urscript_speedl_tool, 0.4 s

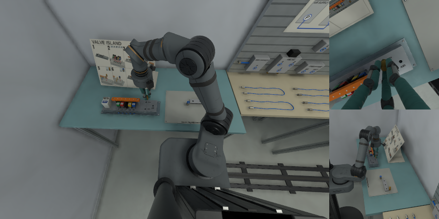R -112 559 410, -2 100 2, 98 2 20, 15. Base. Camera 644, 0 87 49, 100 0 0

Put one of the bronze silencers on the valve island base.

speedl(in_tool([-0.009, -0.023, 0.028, -0.03, -0.06, -0.05]), a=5)
rq_move(234)
set_base([0.000, 0.000, 0.000])
